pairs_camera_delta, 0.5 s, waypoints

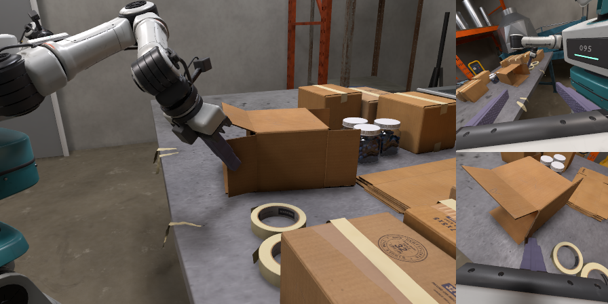R 10 22 717, 49 59 65, 67 23 -71, 0. L -479 -277 1048, 69 51 -52, -72 41 -56, 128. Camera 1263, -4 -94 -35

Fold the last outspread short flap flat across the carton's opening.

R: position x=+20 y=+10 z=+95 rotation rx=+4.9 ry=+8.1 rz=-3.0 grip=+1 | L: position x=+0 y=+0 z=+0
